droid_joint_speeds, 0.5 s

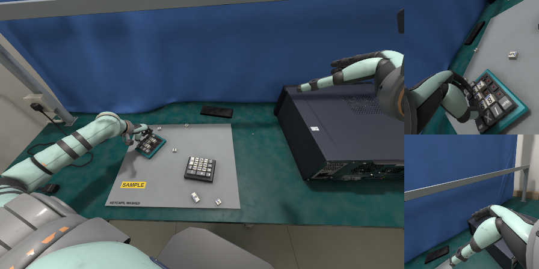R joints 72 26 -20 137 103 -164 -172, 450 -38 440, 44 70 -56, 86 -51 4, 81, tips 13 -10 103, 18 89 104, 3 90 105. L joints -10 66 7 106 78 -60 21, 402 479 54, -5 1 -100, -99 9 5, 8, tips 15 -23 91, 15 -52 92, 5 -37 55. Torso joints 226. Base. Camera 142 37 594, 55 31 -77, 43 -90 -6

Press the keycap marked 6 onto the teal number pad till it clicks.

[0.00, 0.00, 0.00, 0.00, 0.00, 0.00, 0.00, 0.00, 0.000, 0.000, 0.000, 0.000, 0.000, 0.000, 0.000, 0.000, 0.000, 0.00, 0.02, 0.01, 0.00, 0.03, -0.01, 0.01, 0.90, 0.000, -0.004, 0.000, -0.001, 0.002, 0.000, 0.000, 0.000, 0.008, 0.000, 0.000, 0.000, 0.000]
